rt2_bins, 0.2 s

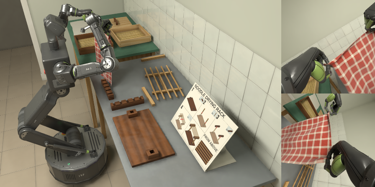R 394 -51 425, 56 0 -83, 21 97 14, 0, tips 17 35 106, 20 49 107, 7 45 63, -10 43 56, -22 42 51. L 340 214 423, 54 -23 -81, -82 9 -57, 0, tips 17 -37 106, 19 -51 108, 6 -45 63, -10 -43 56, -22 -42 51. Base. Camera 61 -1750 1166, 24 77 -59, 95 -32 -3

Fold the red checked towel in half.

0 142 127 116 128 130 128 255 128 128 128 128 128 128 128 128 128 128 128 128 128 128 128 149 129 114 128 131 128 255 128 128 128 128 128 128 128 128 128 128 128 128 128 128 128 128 128 128
